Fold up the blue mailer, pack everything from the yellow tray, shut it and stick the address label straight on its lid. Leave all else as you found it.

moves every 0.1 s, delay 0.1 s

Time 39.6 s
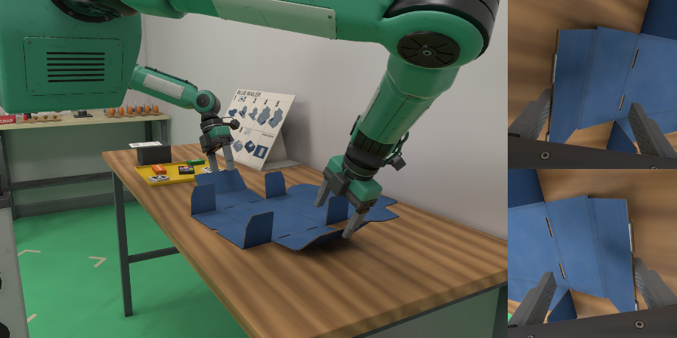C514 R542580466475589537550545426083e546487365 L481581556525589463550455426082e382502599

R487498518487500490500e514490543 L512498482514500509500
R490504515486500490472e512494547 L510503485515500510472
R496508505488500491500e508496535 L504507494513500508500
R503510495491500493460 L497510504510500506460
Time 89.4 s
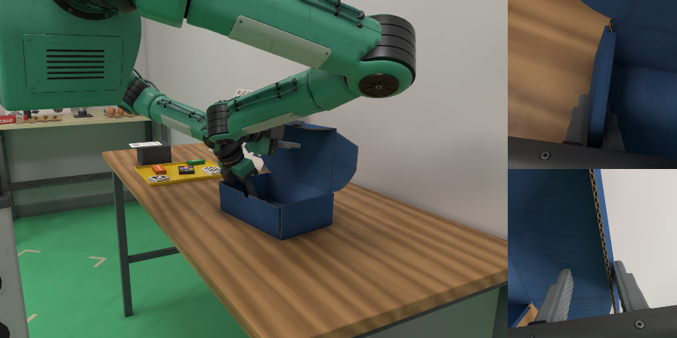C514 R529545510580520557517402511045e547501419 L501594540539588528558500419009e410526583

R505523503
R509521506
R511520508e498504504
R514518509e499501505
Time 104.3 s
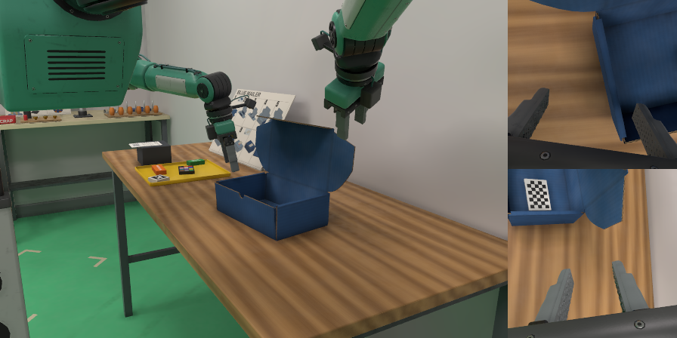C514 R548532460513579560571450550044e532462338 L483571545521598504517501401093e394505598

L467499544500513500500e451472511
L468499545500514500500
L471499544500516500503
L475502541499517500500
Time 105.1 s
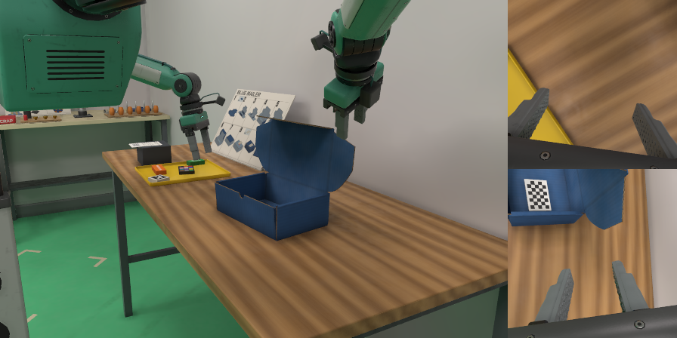C514 R548531460513579560571450550044e532462338 L462573579520598494472500404088e364489601

L488502530500519500500
L488503530500519500500
L488503531501519500496
L488503530500519500500
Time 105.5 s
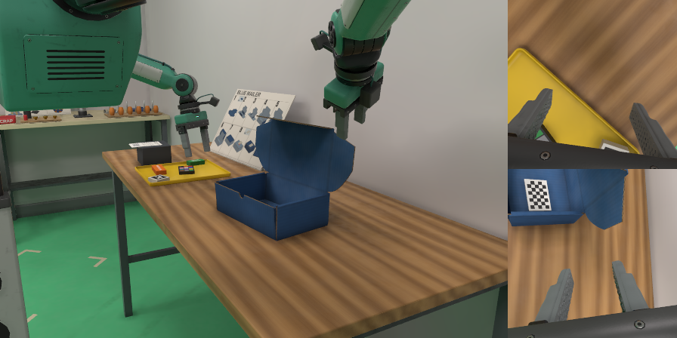C514 R548531460513579560571450550044e532462338 L457574592518598489446500416086e360487600

L488503529500519500500
L488503530500519500500
L487503530500519500496
L488503529500519500500e507499502
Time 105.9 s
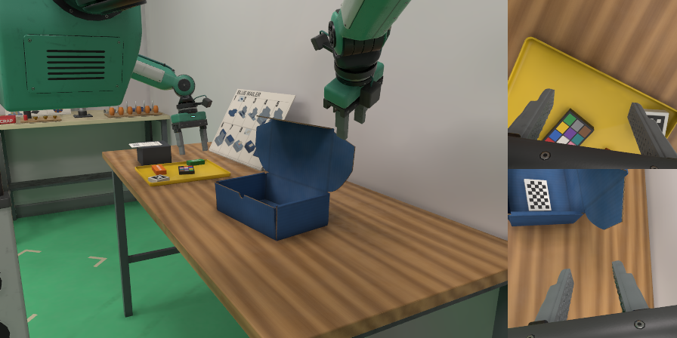C514 R548531460513579560571450550044e532462338 L452576606514598484424500435082e359486600

L488503530501519500500
L488502530501519500500
L487503529500519500496
L488502530500519500500
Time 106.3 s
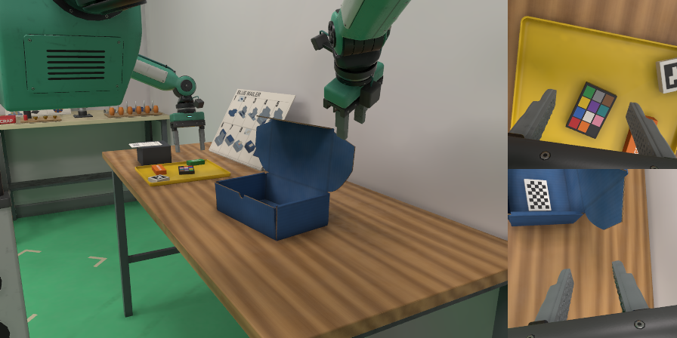C514 R548531460513579560571450550044e532462338 L447578619509598481409500459078e361486601

L489502528500518500500
L493501517501511500500
hold
hold
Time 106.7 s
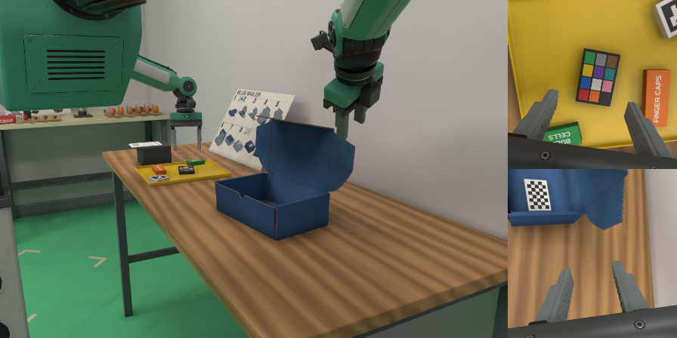C514 R548532460513579560571450550044e532462338 L443579631504598479402500482074e365488601

L499499499500500500500
hold
hold
L499520491500499500500
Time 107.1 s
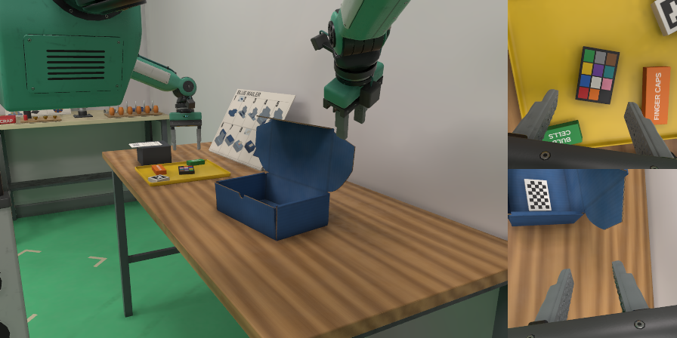C514 R548531460513579560571450550044e532462338 L443579631504598479402500482074e365488601

L498540483
L499541483e511514499
L500528489
L501514494
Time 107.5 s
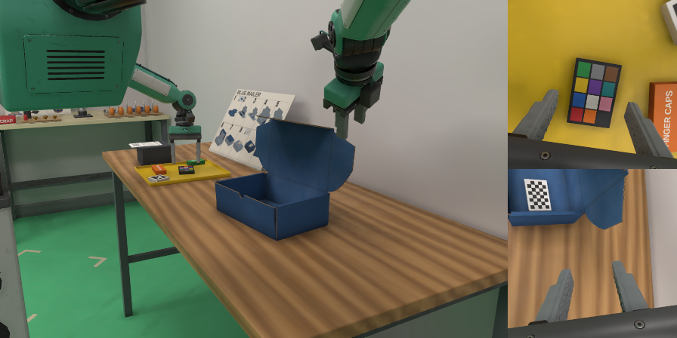C514 R548531460513579560571450550044e532462338 L443592626504598479402500481074e367492601

L499504497
hold
L499499499501499500467
hold
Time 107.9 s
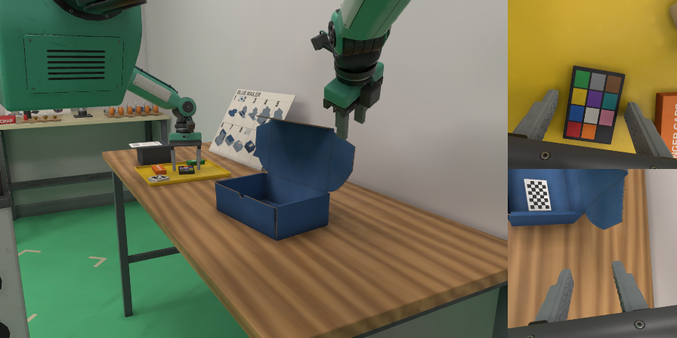C514 R548531460513579560571450550044e532462338 L443596624504598479402500481074e368494600

L500499500500500500500
hold
L499497499
L499488499
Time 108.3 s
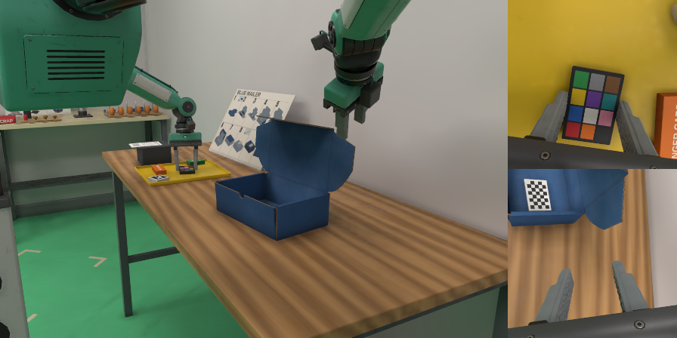C514 R548531460513579560571450550044e532462338 L443596624504598480402500480053e368494600

L499478499
L500473499
L500474499
L500483499
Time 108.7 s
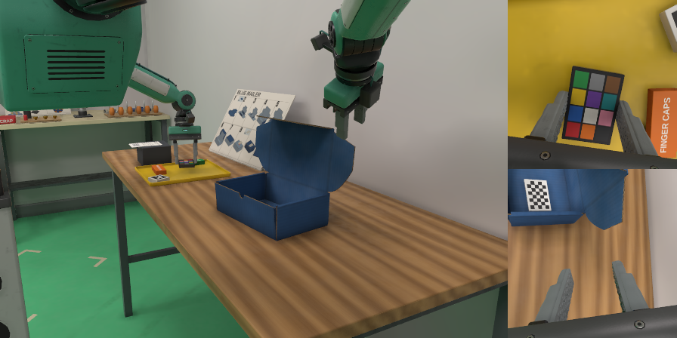C514 R548531460513579560571450550044e532462338 L443589624504598480402500480053e365491601

hold
hold
hold
L504496488500492500500
